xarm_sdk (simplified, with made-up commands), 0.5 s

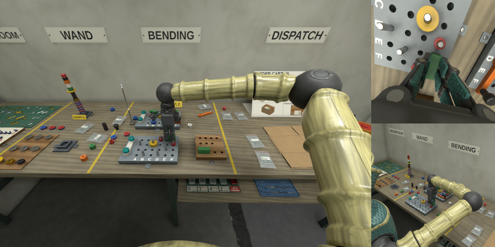R 664 158 844, 0 2 -100, 99 11 0, 19. Base. Head 7 37. Camera 137 10 1322, 79 10 -60, 12 -99 0
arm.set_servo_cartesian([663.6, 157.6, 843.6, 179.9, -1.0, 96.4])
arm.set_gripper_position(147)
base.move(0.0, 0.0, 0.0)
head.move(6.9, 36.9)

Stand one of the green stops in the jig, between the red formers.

arm.set_servo_cartesian([663.7, 157.5, 843.5, 179.8, -0.9, 96.4])
arm.set_gripper_position(262)
